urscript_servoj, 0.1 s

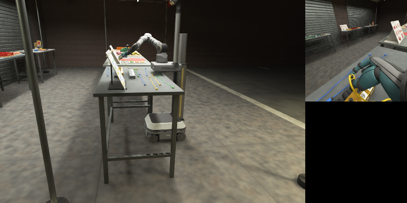R joints -119 -64 -96 129 51 -70 -12, 538 38 983, 64 38 -67, 43 -90 -10, 0, tips 11 30 104, 21 48 106, 6 37 52. Torso joints 575. Base. Camera 528 2264 1203, -15 -94 -31, -99 15 2
servoj([-2.0748, -1.1097, -1.6752, 2.2516, 0.8838, -1.2296, -0.2090])
rq_move(255)
set_thumb([0.011, 0.030, 0.104])
set_index([0.021, 0.048, 0.106])
set_middle([0.006, 0.037, 0.052])
set_torso([0.575])
set_base([0.000, 0.000, 0.0000])

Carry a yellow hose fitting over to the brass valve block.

servoj([-2.2182, -1.1922, -1.8357, 2.2135, 0.7367, -1.2420, -0.1140])
set_thumb([0.015, 0.053, 0.094])
set_index([0.017, 0.025, 0.094])
